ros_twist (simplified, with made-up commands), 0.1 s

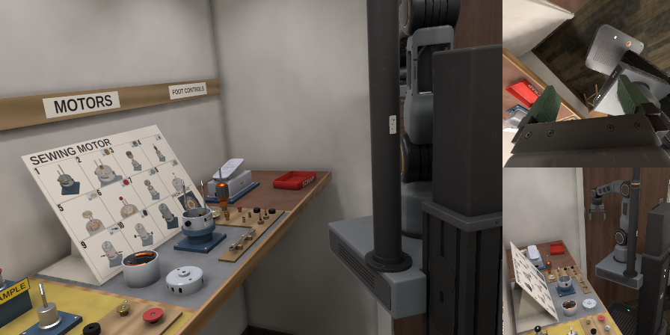R 346 -108 1063, 1 -1 -100, -84 -54 0, 94. Base. Camera -696 532 1230, 96 -17 -23, -19 -98 -10

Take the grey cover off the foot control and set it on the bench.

twist: {linear: {x: 0.000, y: 0.000, z: 0.000}, angular: {x: 0.00, y: 0.00, z: 0.00}}
gripper: {position: 0.094}
cmd_vel: {linear: {x: 0.103, y: 0.002}, angular: {z: 0.56}}
